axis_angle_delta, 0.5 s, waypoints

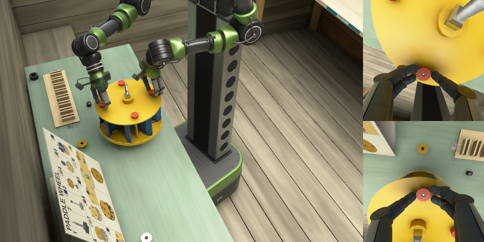R 490 22 189, 0 -1 -100, -12 -99 1, 27, tips 0 -23 144, 12 21 146, -12 21 145. L 303 89 189, -1 1 -100, 1 -100 -1, 28, tips 0 24 145, 12 -21 146, -12 -22 146. Base. Camera 978 1082 1230, -45 -54 -71, -77 64 -1

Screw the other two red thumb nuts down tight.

right position: 0.1 0.1 0.0; rotation: 0.01 0.01 1.00 52.4; gripper: 2.3; thumb: 0.0 0.2 0.1; index: 0.0 -0.2 0.1; middle: 0.0 -0.3 0.1
left position: 0.2 0.0 0.0; rotation: -0.01 -0.01 1.00 49.5; gripper: 2.3; thumb: 0.0 -0.1 0.0; index: 0.0 0.3 0.0; middle: 0.0 0.4 0.0
base: 0.0 0.0 0.0
